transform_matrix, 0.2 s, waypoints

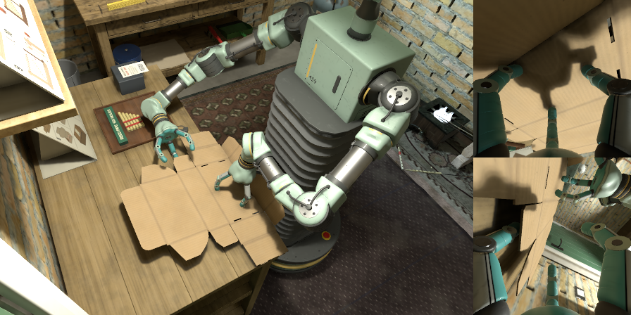R 534 -167 873, 2 98 -17, 9 17 98, 103, tips 0 -60 146, 51 30 147, -51 30 147. L 408 24 822, 22 -2 -97, 3 100 -1, 104, tips 0 60 147, 52 -30 146, -52 -30 148. Base. Camera 791 547 1860, -36 -49 -79, -86 51 7
right matrix: -0.996 0.088 0.016 0.534 0.031 0.173 0.984 -0.167 0.084 0.981 -0.175 0.873; gripper: 0.103; thumb: 0.000 -0.060 0.146; index: 0.051 0.030 0.147; middle: -0.051 0.030 0.147
left matrix: -0.974 0.026 0.225 0.408 0.023 1.000 -0.016 0.024 -0.225 -0.010 -0.974 0.822; gripper: 0.104; thumb: 0.000 0.060 0.147; index: 0.052 -0.030 0.146; middle: -0.052 -0.030 0.148
base: 0.000 0.000 0.000

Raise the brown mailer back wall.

right matrix: -0.996 0.089 0.019 0.538 0.034 0.172 0.984 -0.120 0.085 0.981 -0.174 0.873; gripper: 0.104
left matrix: -0.971 0.019 0.238 0.409 0.018 1.000 -0.006 0.025 -0.238 -0.001 -0.971 0.814; thumb: 0.000 0.061 0.147; index: 0.050 -0.030 0.147; middle: -0.052 -0.031 0.148
